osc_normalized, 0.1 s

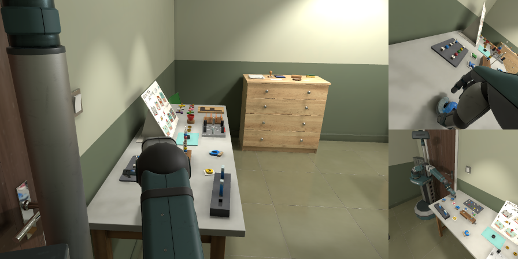R 94 755 39, -14 4 -99, 26 97 0, 32, tips 15 14 124, 16 79 125, 6 44 74. Base. Camera 16 -158 635, 24 91 -35, 97 -25 2

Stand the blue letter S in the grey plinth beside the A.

[-0.004, 0.000, -0.042, -0.001, -0.002, 0.005, 0.31, 0.000, 0.000, 0.000, 0.000, 0.000, 0.000, 0.000, 0.000, 0.000, 0.000, 0.000, 0.000]
